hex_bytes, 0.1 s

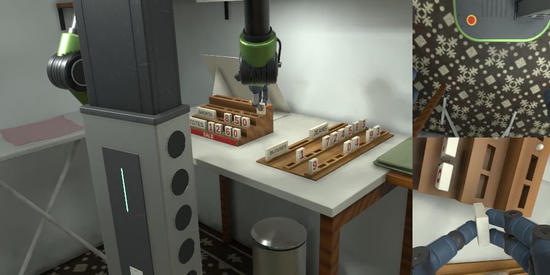R 174 399 1492, 13 89 43, 40 -45 80, 5, tips 0 -11 144, 12 12 146, -12 12 146. L -242 625 1242, 2 100 2, -66 3 -75, 126, tips 0 75 145, 12 -74 147, -12 -74 147. Base. Camera 1398, -2 33 94, 100 7 0

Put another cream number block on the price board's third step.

8B58538238387B98CEFFF800800800800800800800800800800800800800800800000800800800800800800800800800800800800
